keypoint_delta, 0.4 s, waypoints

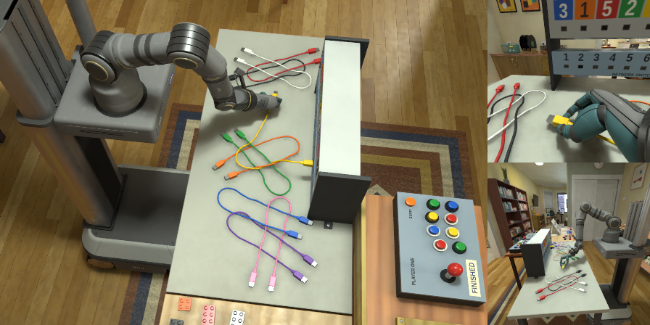R 98 1237 986, 25 71 66, 94 0 -35, 3, tips 13 28 104, 14 51 105, 6 37 58. Base. Camera 1262, 0 86 52, 100 0 0

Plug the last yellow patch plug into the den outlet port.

R500484499503501499495501503t501510496i501491497m500500497
